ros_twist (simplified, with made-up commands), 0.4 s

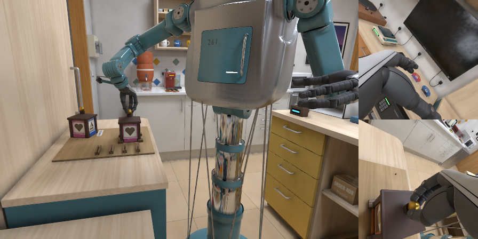R 208 -435 156, 1 0 -100, -98 -21 -1, 16, tips 14 31 124, 24 61 125, 6 62 125. L 327 307 326, 29 -95 -15, -94 -31 16, 96, tips 15 12 123, 21 -106 124, 4 -106 125. Base. Camera 834 395 375, -75 -62 -25, -64 77 1

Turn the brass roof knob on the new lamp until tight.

right_twist: {linear: {x: 0.000, y: -0.001, z: 0.000}, angular: {x: 0.03, y: 0.01, z: -2.05}}
right_gripper: {position: 0.000}
right_thumb: {thumb_x: 0.001, thumb_y: 0.005, thumb_z: -0.003}
right_index: {index_x: 0.000, index_y: -0.004, index_z: -0.003}
right_middle: {middle_x: 0.000, middle_y: -0.003, middle_z: -0.003}
left_twist: {linear: {x: 0.000, y: 0.000, z: 0.000}, angular: {x: 0.00, y: 0.00, z: 0.00}}
left_gripper: {position: 0.096}
left_thumb: {thumb_x: 0.000, thumb_y: 0.000, thumb_z: 0.000}
left_index: {index_x: 0.000, index_y: 0.000, index_z: 0.000}
left_middle: {middle_x: 0.000, middle_y: 0.000, middle_z: 0.000}
cmd_vel: {linear: {x: 0.000, y: 0.000}, angular: {z: 0.000}}
